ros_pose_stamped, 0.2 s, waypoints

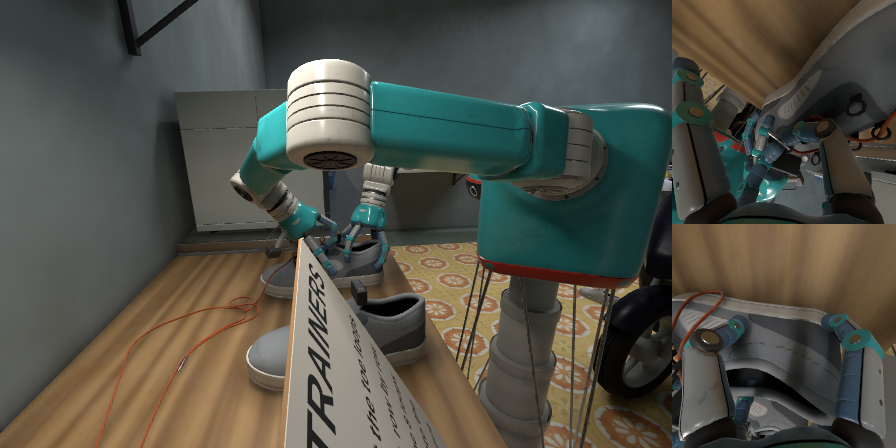R 370 172 54, 9 39 -91, -99 17 -3, 92, tips 0 -57 123, 59 0 123, 0 48 123, -54 0 123. L 416 245 98, -41 -49 -77, 67 41 -62, 3, tips 0 6 112, 96 0 108, 0 -11 111, -94 0 111. Base. Camera 100 817 364, 43 -85 -30, -89 -45 -3
right_pose: {position: {x: 0.3700, y: 0.1717, z: 0.0538}, orientation: {x: -0.634, y: 0.746, z: 0.123, w: 0.166}}
right_gripper: {position: 0.0916}
right_thumb: {thumb_x: 0.0000, thumb_y: -0.0571, thumb_z: 0.1230}
right_index: {index_x: 0.0586, index_y: 0.0000, index_z: 0.1232}
right_middle: {middle_x: 0.0000, middle_y: 0.0479, middle_z: 0.1230}
right_ring: {ring_x: -0.0535, ring_y: 0.0000, ring_z: 0.1232}
left_pose: {position: {x: 0.4155, y: 0.2446, z: 0.0982}, orientation: {x: -0.431, y: -0.836, z: 0.331, w: 0.072}}
left_gripper: {position: 0.0033}
left_thumb: {thumb_x: 0.0000, thumb_y: 0.0062, thumb_z: 0.1118}
left_index: {index_x: 0.0960, index_y: 0.0000, index_z: 0.1085}
left_middle: {middle_x: 0.0000, middle_y: -0.0105, middle_z: 0.1114}
left_ring: {ring_x: -0.0936, ring_y: 0.0000, ring_z: 0.1109}
base: {forward: 0.0000, left: 0.0000, turn_left: 0.000}

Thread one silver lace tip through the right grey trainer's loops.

right_pose: {position: {x: 0.3696, y: 0.1723, z: 0.0528}, orientation: {x: -0.635, y: 0.744, z: 0.125, w: 0.163}}
right_gripper: {position: 0.0766}
right_thumb: {thumb_x: 0.0000, thumb_y: -0.0210, thumb_z: 0.1179}
right_index: {index_x: 0.0126, index_y: -0.0130, index_z: 0.1152}
right_middle: {middle_x: -0.0030, middle_y: 0.0139, middle_z: 0.1150}
right_ring: {ring_x: -0.0055, ring_y: -0.0120, ring_z: 0.1102}
left_pose: {position: {x: 0.4157, y: 0.2421, z: 0.0982}, orientation: {x: -0.433, y: -0.834, z: 0.333, w: 0.073}}
left_gripper: {position: 0.0000}
left_thumb: {thumb_x: 0.0000, thumb_y: 0.0002, thumb_z: 0.1118}
left_index: {index_x: 0.0958, index_y: 0.0000, index_z: 0.1087}
left_middle: {middle_x: 0.0000, middle_y: -0.0104, middle_z: 0.1107}
left_ring: {ring_x: -0.0962, ring_y: 0.0000, ring_z: 0.1084}
